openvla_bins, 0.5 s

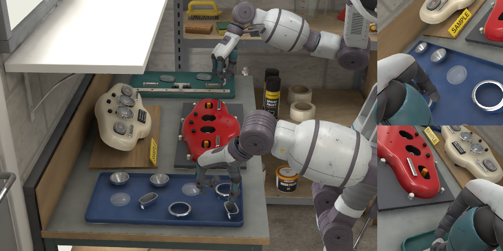R 136 -181 2112, 1 88 48, -75 32 -58, 0, tips 22 44 153, 25 72 155, 9 55 79. L 75 177 1468, 1 88 48, 88 22 -43, 41, tips 22 -16 153, 21 -100 155, 8 -54 93. Base. Camera 925, -1 -88 -48

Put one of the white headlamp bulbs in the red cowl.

111 148 48 130 129 125 0 128 128 128 128 128 128 128 128 128 128 128 128 128 128 128 89 128 128 128 128 128 128 128 128 128 128 128 128
